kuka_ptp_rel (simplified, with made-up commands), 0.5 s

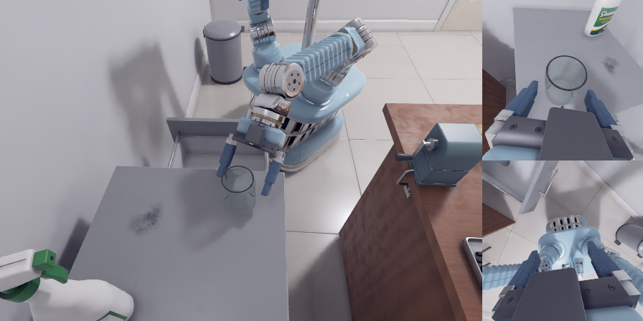R joints -53 18 4 66 -13 113 54, 312 15 506, 0 0 -100, 0 -100 0, 94. L joints 21 31 26 57 -56 45 29, 738 452 398, 75 30 -59, 37 -93 0, 94. Torso joints 153. Camera 932 699 877, -37 -48 -79, -76 65 -4

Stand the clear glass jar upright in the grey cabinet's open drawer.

L: PTP_REL {A1 -0.78, A2 4.23, A3 0.02, A4 -6.04, A5 0.34, A6 0.84, A7 -2.67}
